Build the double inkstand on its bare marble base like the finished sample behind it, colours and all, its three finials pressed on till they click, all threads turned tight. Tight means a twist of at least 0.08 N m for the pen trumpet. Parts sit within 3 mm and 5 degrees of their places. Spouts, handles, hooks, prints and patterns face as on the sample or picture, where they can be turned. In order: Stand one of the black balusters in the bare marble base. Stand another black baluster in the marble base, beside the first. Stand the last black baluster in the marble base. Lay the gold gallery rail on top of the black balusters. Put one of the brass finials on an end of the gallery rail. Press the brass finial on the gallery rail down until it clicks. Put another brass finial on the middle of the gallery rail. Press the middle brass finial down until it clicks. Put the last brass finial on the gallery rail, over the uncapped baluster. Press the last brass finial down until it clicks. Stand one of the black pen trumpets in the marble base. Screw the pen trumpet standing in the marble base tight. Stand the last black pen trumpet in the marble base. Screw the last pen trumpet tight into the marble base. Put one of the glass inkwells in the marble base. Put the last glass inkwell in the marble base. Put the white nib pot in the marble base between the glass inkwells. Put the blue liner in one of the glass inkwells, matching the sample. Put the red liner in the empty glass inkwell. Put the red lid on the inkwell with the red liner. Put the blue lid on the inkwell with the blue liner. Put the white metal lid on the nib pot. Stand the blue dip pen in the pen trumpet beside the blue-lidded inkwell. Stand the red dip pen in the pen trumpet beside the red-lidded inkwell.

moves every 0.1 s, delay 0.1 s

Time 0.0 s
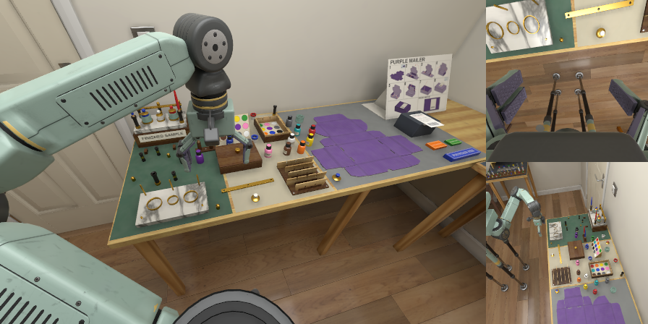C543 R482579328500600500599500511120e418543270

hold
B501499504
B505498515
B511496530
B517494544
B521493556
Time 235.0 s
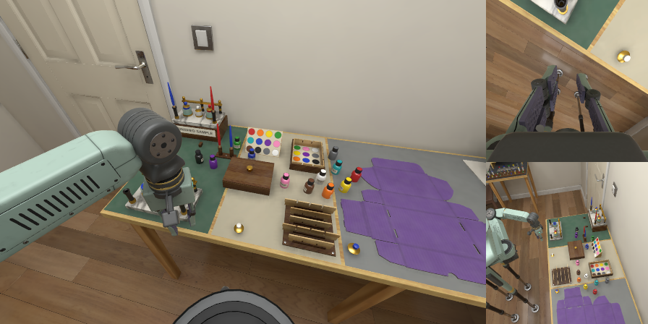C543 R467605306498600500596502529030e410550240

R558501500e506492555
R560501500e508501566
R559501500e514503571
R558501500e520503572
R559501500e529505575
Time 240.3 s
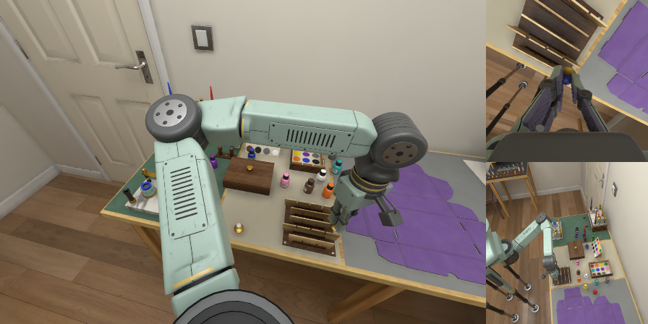C543 R552607309501600500596499529011e462552321

R447490516
R447493516
R446494516
R446495516
R448497515e459500461
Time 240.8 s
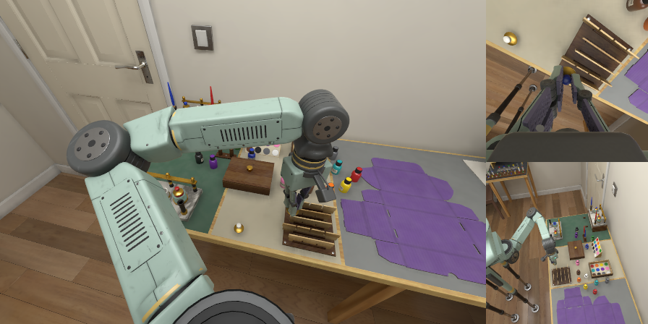C543 R524602318501600500596499529011e436559307

R447499516e462498458
R447499516e467495456
R446499517e471497456
R448499516e476499460
R449500515e481494460
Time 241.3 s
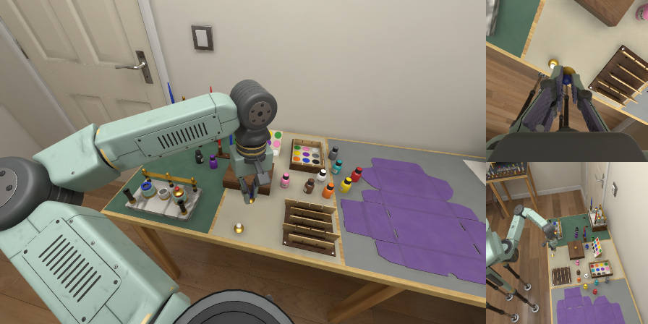C543 R494602327501600500596499529011e418558284

R447501516e484495462
R447500516
R447500516e489501471
R447501516e493493472
R448501516e495496478
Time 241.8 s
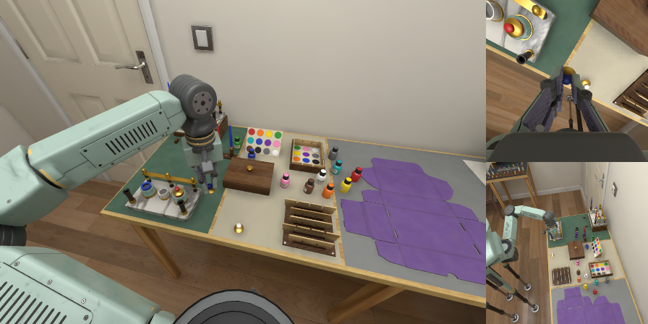C543 R469602335501600499596499529011e411557267

R448501516
R447502516
R448503516
R449504516
R448505516
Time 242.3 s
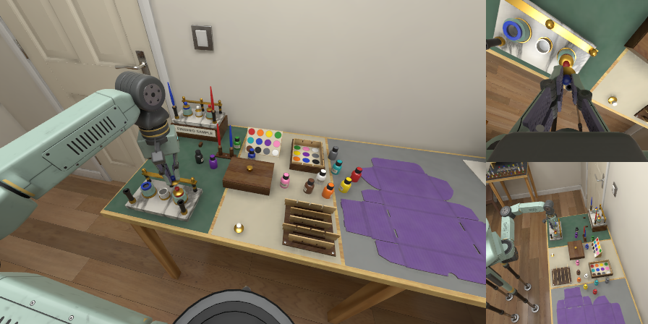C543 R441603343501600500596499529011e409561261

R449506516
R453509514
R460512513
R473515509
R488515505
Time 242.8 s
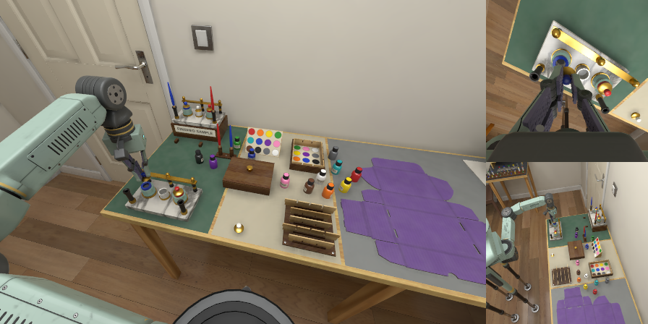C543 R418610350501600500596500529011e408565262

R498509502
hold
hold
hold
R501505500
R501510499
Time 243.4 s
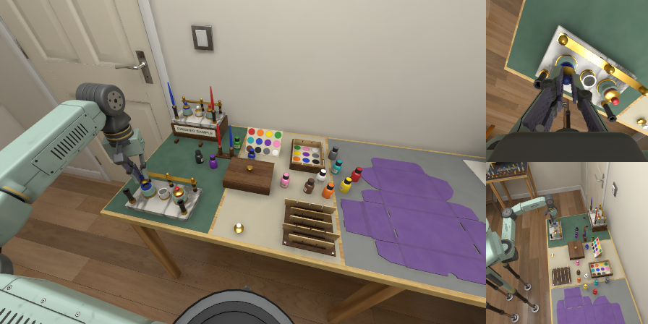C543 R418612350500600500596500529011e408566262

R500511499
R500509499
R500507499
R500507500
R500504500
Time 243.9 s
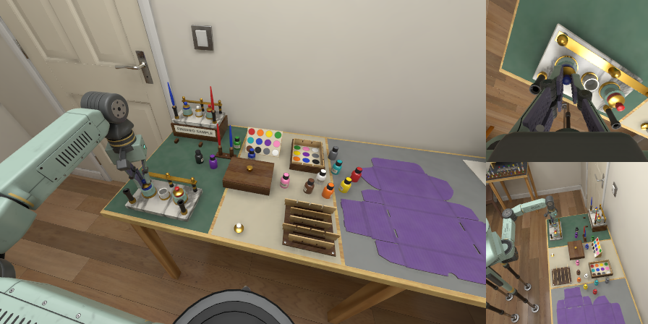C543 R418616350500600500596500529011e407569261

hold
hold
R500500500500500501510
hold
hold
hold
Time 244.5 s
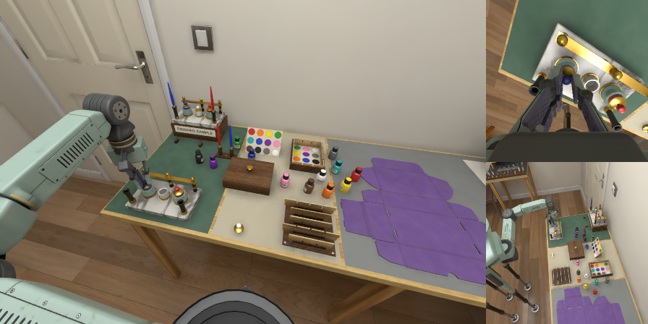C543 R418617350499600500596501529022e407569261

hold
hold
R500496500
R502488499
R511482496500500500508
R525481490
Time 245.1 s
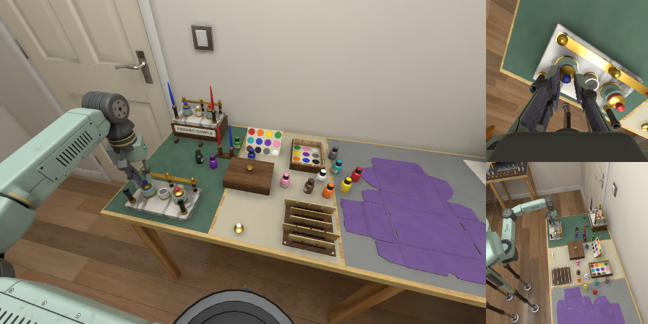C543 R419613349499600500596501529023e408566261

R537483485
R545488482
R550492481500500499500
R550496481
R550498481
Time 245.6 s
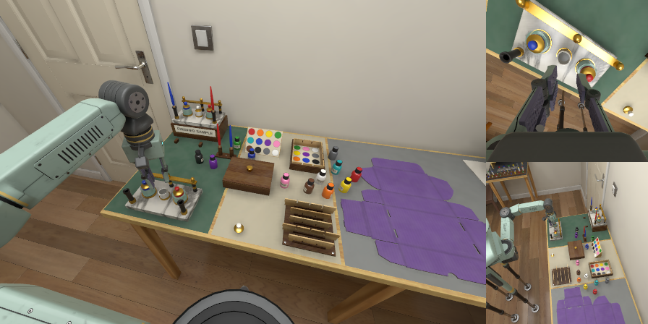C543 R440607341499600501596501529030e408562258

R550499481
R552500480
R549501481e504491510
R549503481e505490512
R550505480
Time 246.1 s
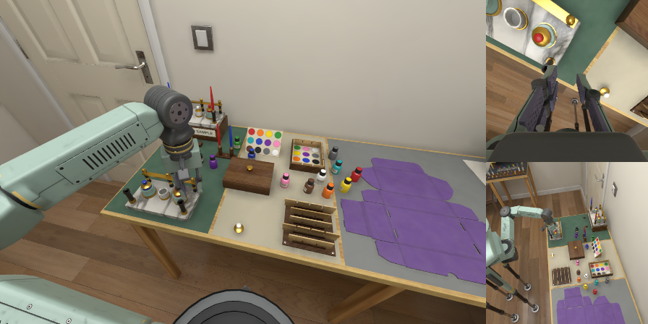C543 R468607330499600500596501529030e410558262

R550509481
R549513481
R543520483
R536528486
R524529491
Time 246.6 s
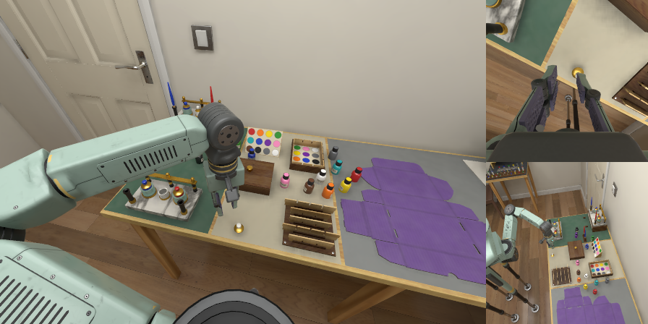C543 R490614321499600500596501529030e414556274

R512525496
R503515499
R500507500
hold
hold
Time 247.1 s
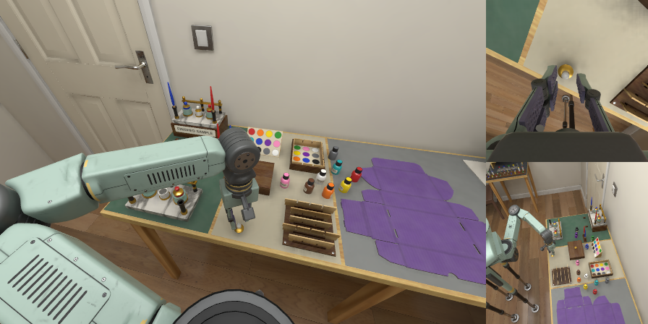C543 R495623319500600500596500529030e415559277

R499506498
R499513496
R499516497
R499513499
R500508499
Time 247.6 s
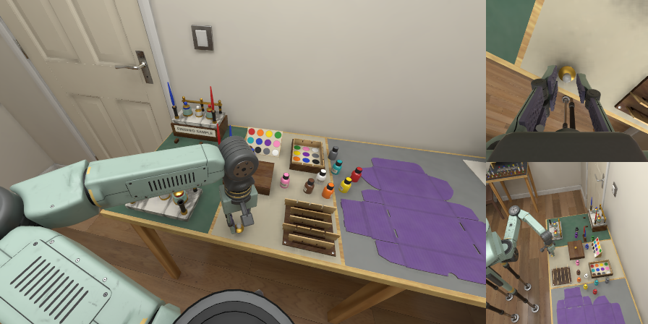C543 R494629318500600500596500529030e414561277

hold
R500500500
R500500500500500500470
hold
R500500500
hold
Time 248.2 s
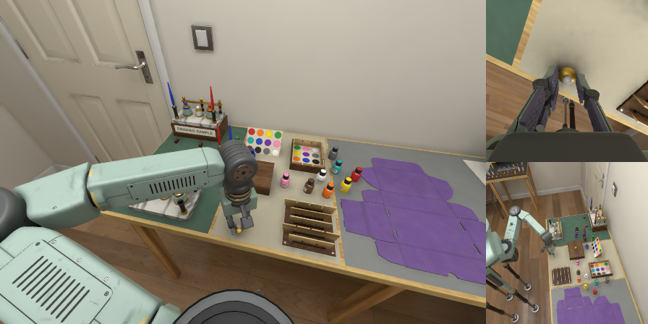C543 R494629318500600500596500529020e414562277

hold
hold
hold
hold
R500498500
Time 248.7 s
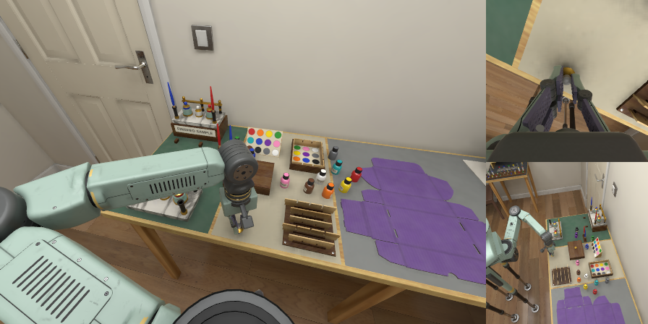C543 R494629318500600500596500529011e414562277

R500490500
R499480501
R494467503
R488457506
R477456511
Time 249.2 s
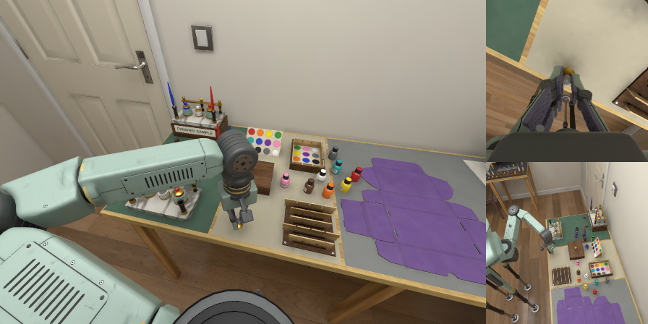C543 R492619319500600500596500529011e414557273

R466461515
R458472519
R452480522e494501480
R450489523e495504484
R448495524e495507487
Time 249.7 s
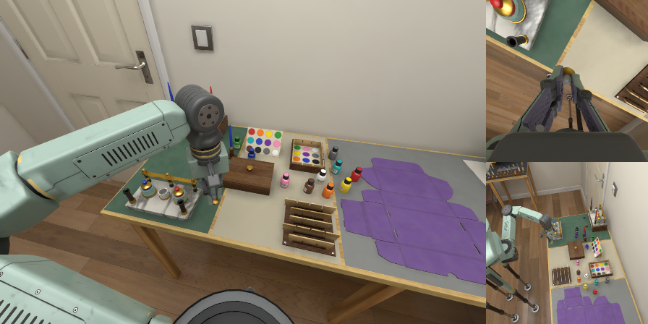C543 R473603328500600500596500529011e410556263

R447500524e496509492
R447503524e497505493
R448506524e500494493
R448510524e501494496
R454517521e499504500
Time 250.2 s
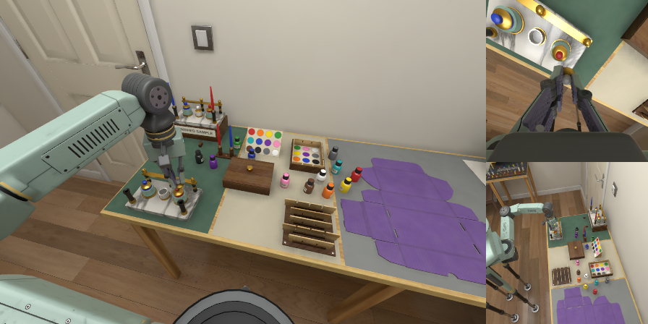C543 R445603341501600499596500529011e409557259

R462525517
R476526511
R490521505
R498512501
hold
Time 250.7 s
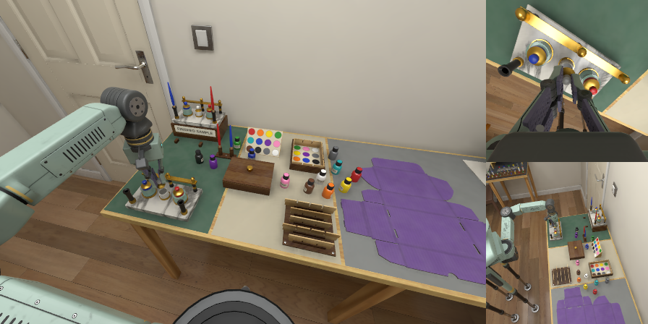C543 R432614347500600500596500529011e408563260

R500501500
hold
R501501500
R501505499
R500509499
R500510499
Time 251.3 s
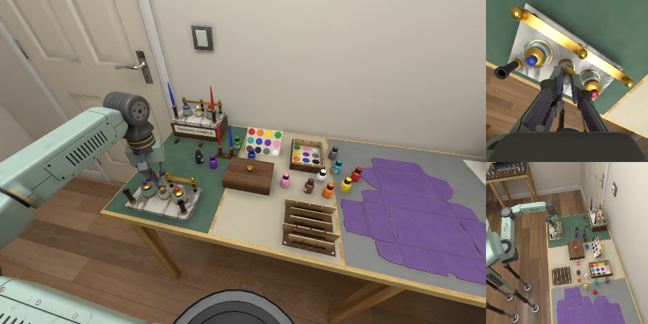C543 R432616346500600500596500529011e408564260

R500509499
R500508500
R500507500
hold
hold
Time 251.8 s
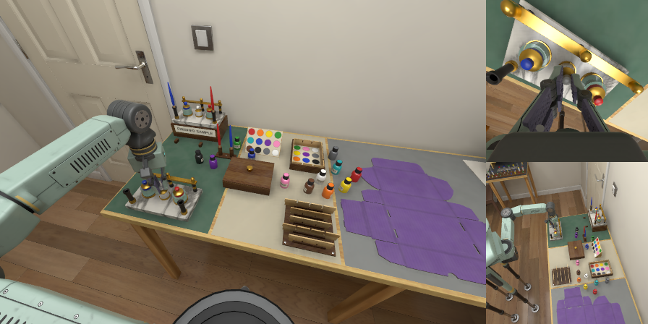C543 R432620346500600500596500529011e408566259

hold
R500500500500500500510
hold
hold
hold
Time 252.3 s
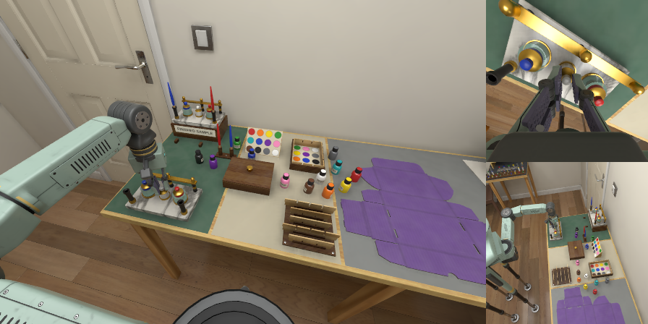C543 R432620346500600500596500529022e408566259

R501495500
R501486501
R507477508500500500506
R516470518500498500500
R526468528500495500500
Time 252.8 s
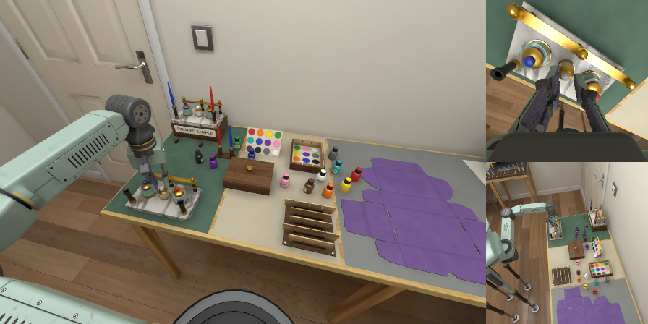C543 R435612350500600500595500530028e409561264

R532472533500491500500
R537476538500488500500
R537480539500487500500
R538483540500487500500
R537485539500487500500
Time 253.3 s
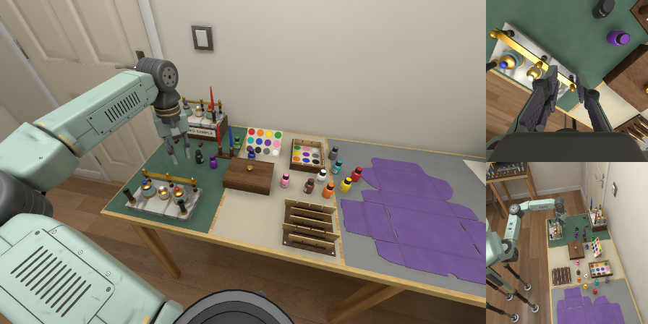C543 R453599369500600499588500548028e421553286

R539485540501487500500
R539486540501488500500
R538487540501488500500
R538488541501487500500
R536490538501489501500
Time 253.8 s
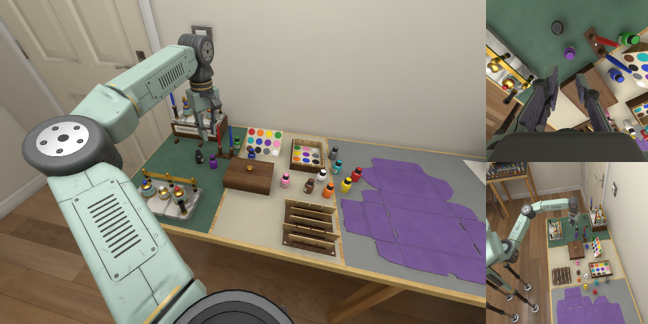C543 R474592390500600499574500567028e442550308

R532492534501493501500
R525497527501496500500
R514504516
R505507507
hold
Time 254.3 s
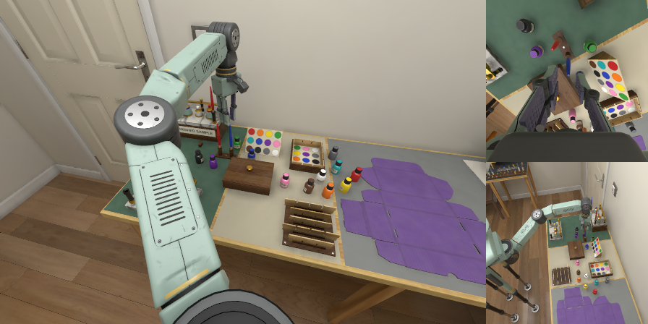C543 R485591401500600499569500573028e457550318

R500501501
hold
hold
R501508498
R501518496
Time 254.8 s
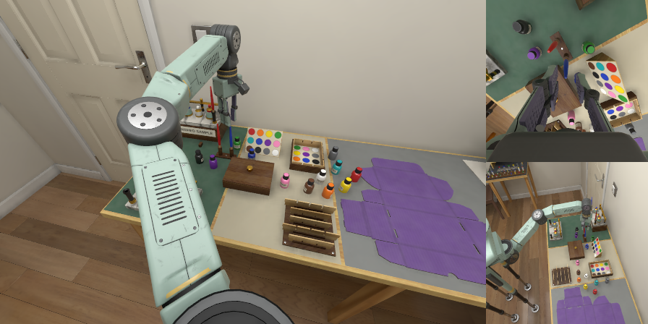C543 R485592402500600500569500572028e457551318

R500530497
R500538499
R501542500
R500539500
R499531500
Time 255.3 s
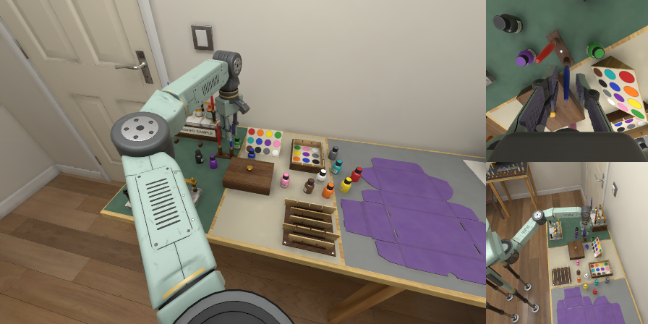C543 R486613401500600500569500572028e451559318

R500520500
R500509500
hold
hold
R500500500500500500479
hold
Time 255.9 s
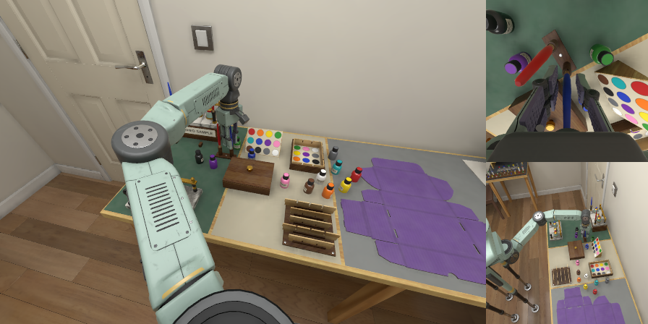C543 R486617401500600500569500572027e450562318

hold
hold
hold
hold
R500498500
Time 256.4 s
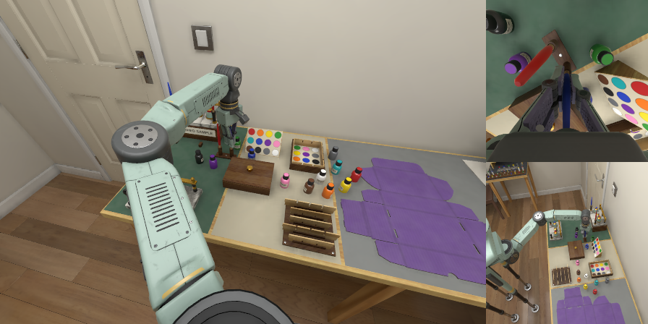C543 R486617401500600500569500572008e450562318

R500491500
R500483500
R500475500
R499470500
R497466498
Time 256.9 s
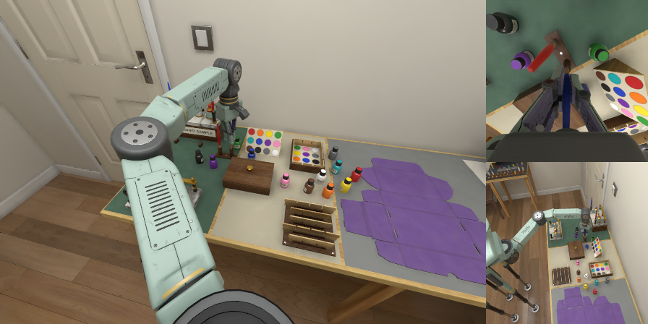C543 R486609401500600500569500573008e451558318

R493464494
R483463487
R473466479
R464473473
R460480470
